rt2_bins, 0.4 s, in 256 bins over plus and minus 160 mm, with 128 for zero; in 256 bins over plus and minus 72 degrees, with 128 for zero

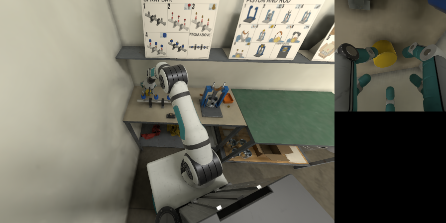R 827 65 72, 45 16 -88, 82 30 48, 80, tips 0 -48 147, 45 -15 147, 28 39 146, -28 39 147, -46 -15 147. Base. Camera 14 162 771, 57 -20 -80, -33 -94 0

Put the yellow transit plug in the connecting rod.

0 128 128 110 128 128 128 126 128 128 128 128 128 128 128 128 128 128 128 128 128 128 128 128 128 128
